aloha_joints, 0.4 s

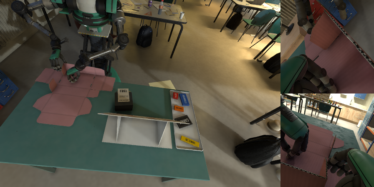R joints 69 65 -95 127 -1 -46 110, 479 -120 829, 29 38 -88, 96 -7 28, 63, tips 15 7 124, 21 86 125, 4 86 125, -13 86 122, -27 88 109. L joints 65 23 -66 73 82 -59 -56, 563 -3 796, 17 0 -99, 0 100 0, 0, tips 11 -45 119, 23 -44 122, 3 -50 125, -12 -51 122, -28 -53 109. Torso joints 231. Base. Camera 1220 448 1557, -62 6 -78, -7 99 13
[1.136, 0.401, -1.152, 1.275, 1.434, -1.024, -0.980, 0.00, 0.011, -0.045, 0.119, 0.023, -0.044, 0.122, 0.003, -0.050, 0.125, -0.012, -0.051, 0.122, -0.028, -0.053, 0.109, 1.210, 1.141, -1.666, 2.216, -0.018, -0.811, 1.919, 0.66, 0.015, 0.007, 0.124, 0.021, 0.086, 0.125, 0.004, 0.086, 0.125, -0.013, 0.086, 0.122, -0.027, 0.088, 0.109, 0.231, 0.000, 0.000, 0.000]

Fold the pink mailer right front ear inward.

[1.128, 0.395, -1.157, 1.256, 1.432, -1.016, -0.992, 0.00, 0.010, -0.042, 0.120, 0.026, -0.054, 0.126, 0.002, -0.052, 0.126, -0.012, -0.050, 0.122, -0.028, -0.053, 0.109, 1.208, 1.106, -1.667, 2.194, -0.029, -0.755, 1.882, 0.31, 0.016, 0.033, 0.121, 0.021, 0.072, 0.124, 0.004, 0.078, 0.124, -0.013, 0.079, 0.122, -0.027, 0.080, 0.109, 0.231, 0.000, 0.000, 0.000]
